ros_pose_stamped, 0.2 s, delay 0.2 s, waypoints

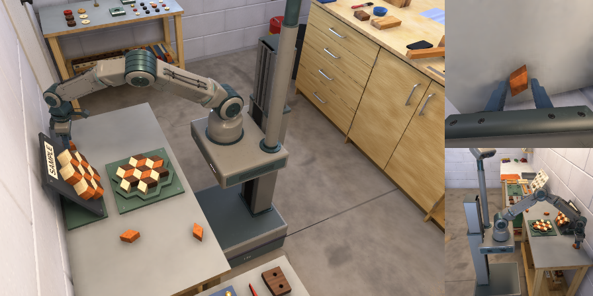R 669 -171 39, 12 -2 -99, 20 98 0, 42. Base. Camera 532 963 993, -31 -64 -71, -91 42 2
pose: {position: {x: 0.6688, y: -0.1706, z: 0.0389}, orientation: {x: 0.102, y: 0.993, z: -0.005, w: 0.061}}
gripper: {position: 0.0416}
base: {forward: 0.0000, left: 0.0000, turn_left: 0.000}

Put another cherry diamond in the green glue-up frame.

pose: {position: {x: 0.6690, y: -0.1706, z: 0.0387}, orientation: {x: 0.102, y: 0.993, z: -0.005, w: 0.061}}
gripper: {position: 0.0216}
base: {forward: 0.0001, left: 0.0000, turn_left: 0.000}
